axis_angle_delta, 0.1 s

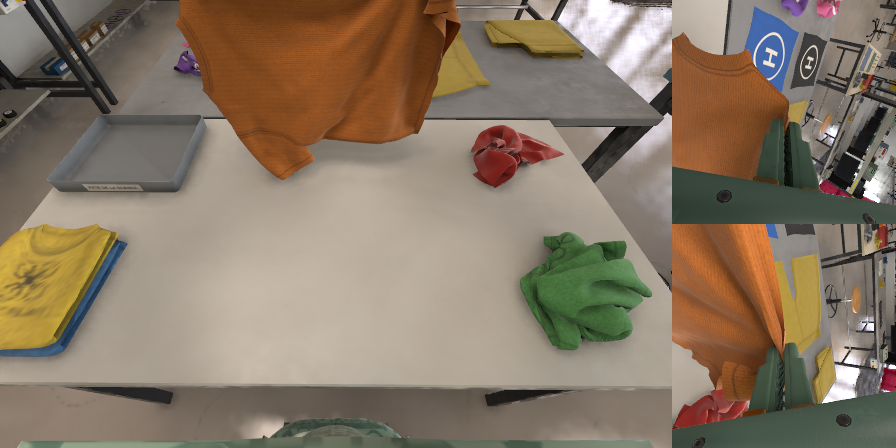R 697 -134 409, 80 1 -60, 60 0 80, 4. L 705 210 387, 81 0 -59, 59 1 81, 3. Base. Head 0 54. Camera 158 0 516, 59 0 -81, 0 -100 0

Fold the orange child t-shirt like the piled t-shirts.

right position: -1.7 -0.1 -1.8; rotation: -0.17 0.98 0.01 3.1; gripper: 0.1
left position: -1.7 0.0 -1.6; rotation: 0.00 1.00 -0.01 3.0; gripper: 0.0
